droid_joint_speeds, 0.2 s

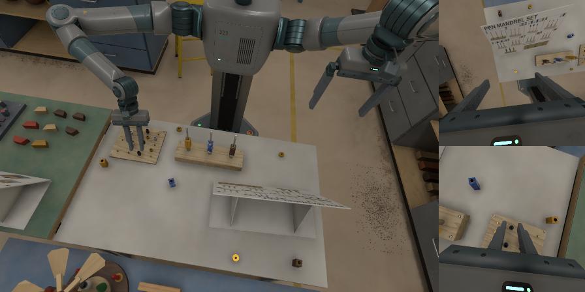R joints 102 69 -116 130 -116 62 57, 542 -344 899, 38 7 -92, 18 -98 0, 32. L joints 139 46 -107 94 -55 106 -132, 524 307 1287, 0 0 -100, 0 -100 0, 128. Torso joints 683. Base. Camera 996 14 1756, -52 -2 -85, -15 99 7

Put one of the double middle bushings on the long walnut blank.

[-0.12, -0.05, -0.13, -0.05, -0.22, -0.15, 0.11, 0.79, 0.00, 0.00, 0.00, 0.00, 0.00, 0.00, 0.00, 0.00, -0.001, 0.000, 0.000, 0.00]
